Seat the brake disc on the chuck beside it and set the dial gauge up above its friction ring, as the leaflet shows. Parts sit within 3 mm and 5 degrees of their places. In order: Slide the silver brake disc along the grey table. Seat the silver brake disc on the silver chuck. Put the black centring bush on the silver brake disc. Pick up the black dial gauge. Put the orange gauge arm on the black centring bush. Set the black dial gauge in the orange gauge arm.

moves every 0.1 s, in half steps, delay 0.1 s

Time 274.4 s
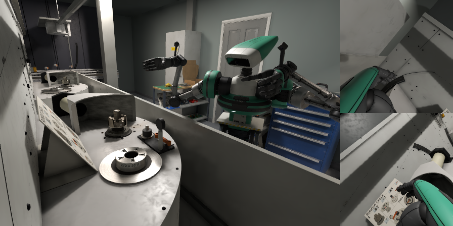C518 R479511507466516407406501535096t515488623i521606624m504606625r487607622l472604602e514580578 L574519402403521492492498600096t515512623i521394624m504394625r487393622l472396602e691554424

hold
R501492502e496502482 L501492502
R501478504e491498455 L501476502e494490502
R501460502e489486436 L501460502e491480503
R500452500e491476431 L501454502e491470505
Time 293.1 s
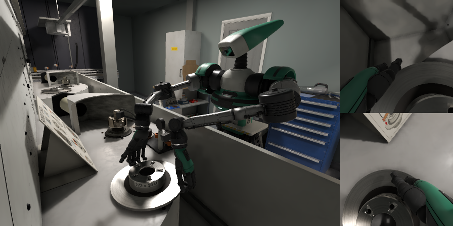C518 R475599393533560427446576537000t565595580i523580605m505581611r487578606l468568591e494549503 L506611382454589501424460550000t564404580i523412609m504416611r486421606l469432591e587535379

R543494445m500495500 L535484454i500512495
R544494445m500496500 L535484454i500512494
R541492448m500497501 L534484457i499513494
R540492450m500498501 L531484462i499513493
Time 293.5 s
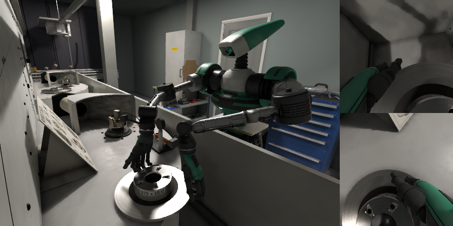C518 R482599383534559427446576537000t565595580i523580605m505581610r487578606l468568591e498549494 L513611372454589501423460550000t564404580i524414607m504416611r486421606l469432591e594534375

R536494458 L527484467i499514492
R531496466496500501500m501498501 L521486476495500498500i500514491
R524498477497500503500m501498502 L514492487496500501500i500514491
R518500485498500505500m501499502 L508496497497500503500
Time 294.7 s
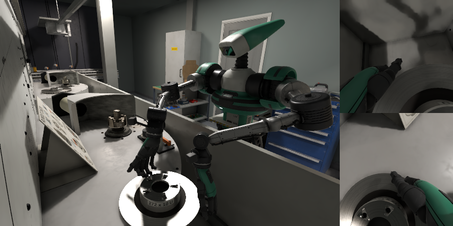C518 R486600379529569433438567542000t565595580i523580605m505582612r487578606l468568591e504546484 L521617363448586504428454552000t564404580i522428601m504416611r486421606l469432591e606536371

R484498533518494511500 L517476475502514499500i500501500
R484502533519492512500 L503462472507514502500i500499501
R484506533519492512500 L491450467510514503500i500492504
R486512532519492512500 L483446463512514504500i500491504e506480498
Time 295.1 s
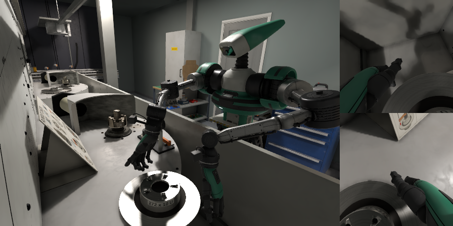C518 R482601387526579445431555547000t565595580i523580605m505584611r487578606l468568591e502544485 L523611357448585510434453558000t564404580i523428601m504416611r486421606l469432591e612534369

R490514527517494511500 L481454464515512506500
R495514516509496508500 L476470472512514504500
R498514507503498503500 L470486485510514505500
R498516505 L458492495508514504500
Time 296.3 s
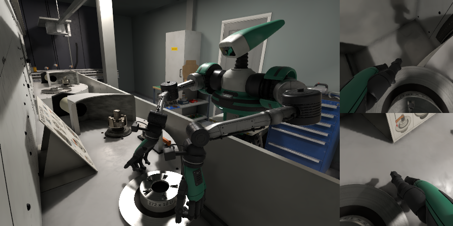C518 R480608392522586453426546549000t565595580i523580605m505584611r487578606l468568591e502546486 L506602353450579535450440563000t564404580i523420605m504416611r486421606l469432591e600534373

hold
hold
R498498501 L498498501
Re499492498 L496498501
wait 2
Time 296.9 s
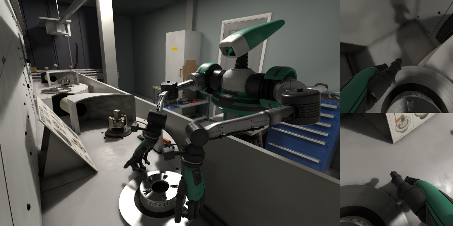C518 R479608392522586453426546549000t565595580i523580605m505584611r487578606l468568591e502545486 L506601353450579535450440563000t564404580i523420605m504416611r486421606l469432591e599534373

hold
L502506499
R502500499 L502514499
R501500497 L502520499501498502500
R501500497 L502520499501500504500
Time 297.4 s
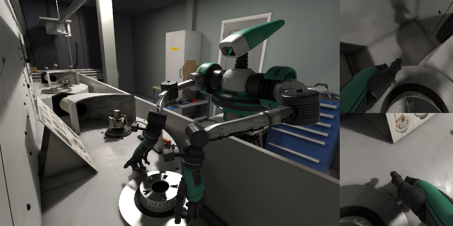C518 R480608392522586453426546549000t565595580i523580605m505584611r487578606l468568591e502545486 L506603353450579535450440563000t564404580i523420605m504416611r486421606l469432591e599535373

R501500497 L504518501502500506500
L505520502503500508500
R501502497501498502500 L503524503506502511500
R499502496 L501524504508502512500m500496502
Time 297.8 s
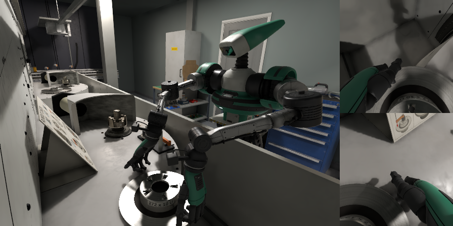C518 R480608392522586453425546548000t565595580i523580605m505584611r487578606l468568591e503545485 L506605353446577535452438562000t564404580i523420605m505419609r486421606l469432591e601536372

L501526504508500512500m500494503
L499526504509500514500m499492503
L499528504510502516500m499491504
L499528504510502516500m499490504
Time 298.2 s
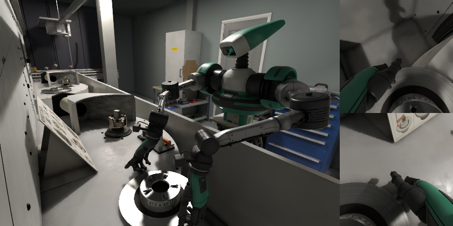C518 R481608392522586454425545548000t565595580i523580605m505584611r487578606l468568591e503545485 L507605352441572536456434561000t564404580i523420605m506422608r487422605l469432591e605537371

L498526505510502511500m499489504
L496524506m499488505
Lm499487505
Lm499487505
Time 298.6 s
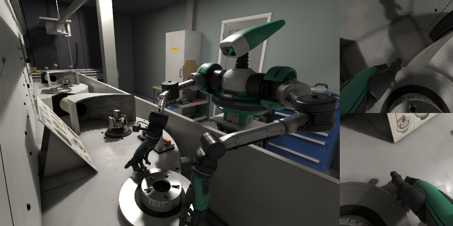C518 R480608392522586454425545548000t565595580i523580605m505584611r487578606l468568591e503545485 L508606352438568538461430560000t564404580i523420605m505420609r487422605l469432591e608538370

Lm499487504
hold
R496504495 Lm498488503
R496506493 L497522503506500504500m498488502
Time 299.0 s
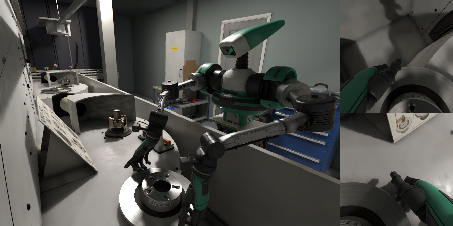C518 R480608392522586454425545548000t565595580i523580605m505584611r487578606l468568591e503545485 L508606352438568538461430560000t564404580i523420605m505418612r487422605l469432591e608538370

R496504493
Lm499488502
L498524505
hold
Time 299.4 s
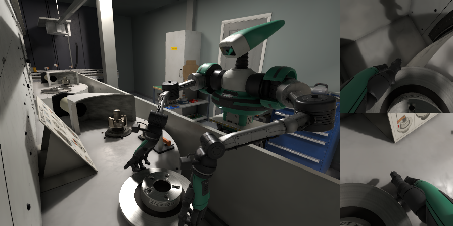C518 R480608392522586454425545548000t565595580i523580605m505584611r487578606l468568591e503545485 L507606352437568538461430560000t564404580i523420605m505417612r487422605l469432591e608538370

L497524503506502504500m499488501
R498504494 L499524503508502510500
R499506492 L501524502509500514500
R503506490 L501526502509500514500
R502504489 L501526502
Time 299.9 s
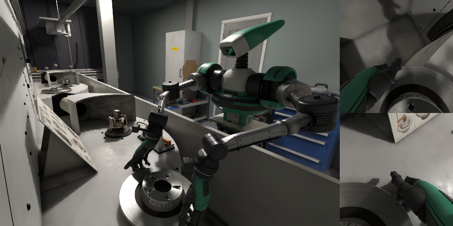C518 R480609391522586454425545548000t565595580i523580605m505584611r487578606l468568591e504545484 L508606353435565539464428559000t564404580i523420605m505416611r487421605l469432591e610538370

R502504489 L499524503508502506500
R504504488
R506504485
R507504483
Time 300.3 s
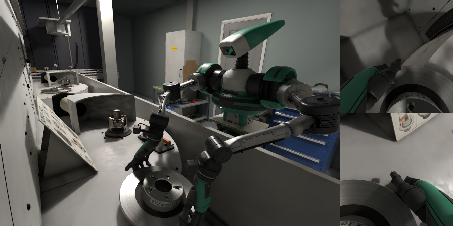C518 R482609390522586454425545548000t565595580i523580605m505584611r487578606l468568591e505545482 L508606352433563540466426558000t564404580i523420605m505416611r487421605l469432591e612539369

R509504482
R507504483m499500500 Lm499490502
R504504488 L499516503504502501500
L498510501502502499500
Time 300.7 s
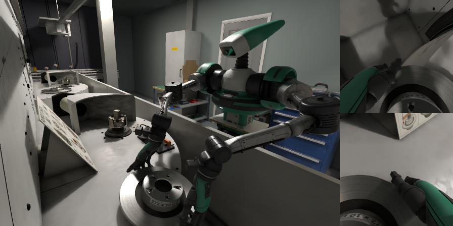C518 R484609387522586454425545548000t565595580i523580605m505584611r487578606l468568591e508545479 L508606352433563540466426558000t564404580i523420605m505416611r487421605l469432591e612539369

L497502499501502497500
L501498496501502496500
R499502496m500500501 L504498488496502495500
Ri500497498 L509502478491504499500m500495500
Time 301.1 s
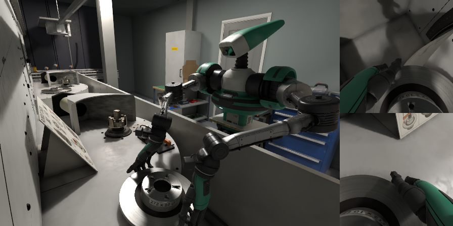C518 R484609386522586454425544548000t565595580i523583606m505583610r487578606l468568591e508546479 L508604352436565540464428559000t564404580i523420605m504412613r487421606l469432591e611538369

L517510463480508505500m500498500
Ri501496497m500501502 L519518451474510509500m500504499
Ri501495497 L513526458477510508500m501506499
Ri501495496 L503538472485508505500m501508498
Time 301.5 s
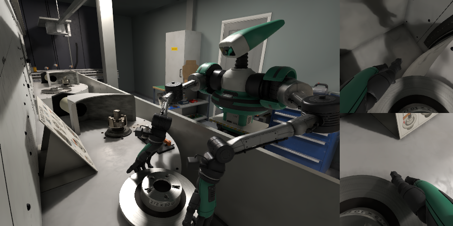C518 R484609386521587455425544549000t565595580i523583607m505583610r487578606l468568591e508545479 L511606345436569534468436570000t564404580i523420605m504408613r487421606l469432591e614538369

Ri501494496m500501502 L492552484492508503500
L485556494499508503500
Ri500494496 L484542501
L484524508
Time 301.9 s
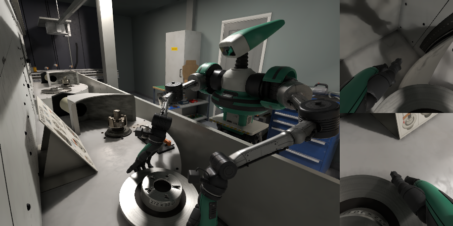C518 R484609386521587455425544549000t565595580i523582605m505583611r487578606l468568591e508545479 L510616341437570534475440576000t564404580i523420605m505416611r487421606l469432591e612543370

L484508514497500499500
L482502521e484492503
L478496529500500500500
Rm500502502 L480496528
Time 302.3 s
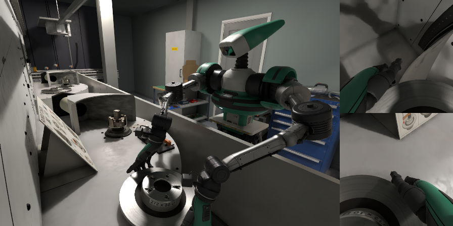C518 R484609386521587455425544549000t565595580i523581605m505583611r487578606l468568591e508545479 L506619344437570534475441577000t564404580i523420605m505416611r487421606l469432591e608544371

Ri500495497 L488498519
hold
hold
hold
